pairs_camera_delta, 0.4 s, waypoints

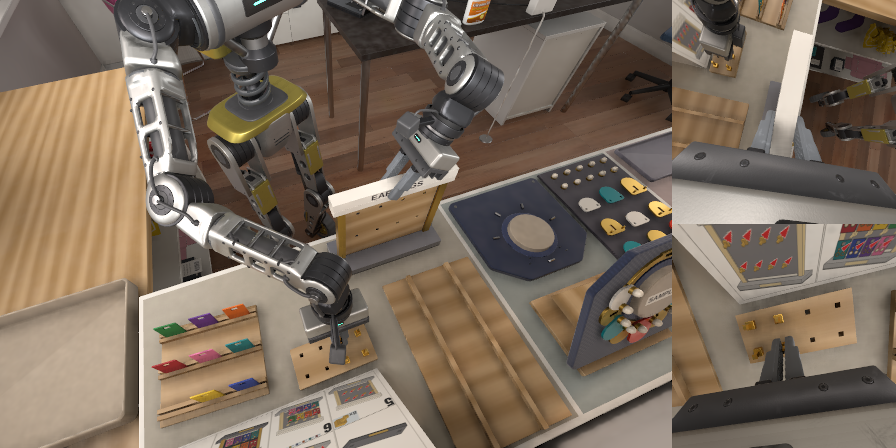R 7 227 610, 10 71 70, -94 30 -16, 5. L 102 -69 574, -45 63 64, -34 -78 53, 26. Base. Camera 1491, -3 -55 -83

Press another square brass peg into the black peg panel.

R: position x=-12 y=-14 z=-20 rotation rx=+0.3 ry=-0.7 rz=-0.5 grip=-5 | L: position x=+1 y=+2 z=+3 rotation rx=+0.3 ry=+0.2 rz=-0.4 grip=-26 | base forward=-1 left=+0 turn_left=+0.1
